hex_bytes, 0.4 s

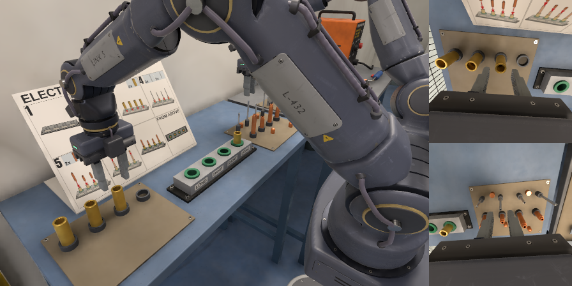R 128 307 904, 0 100 0, 63 0 77, 26. L -221 351 448, 0 100 0, 64 0 77, 42. Base. Camera 448, 0 50 86, 100 0 0

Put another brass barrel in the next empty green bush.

800800800800800800C3280280699B8008008009F2800800800
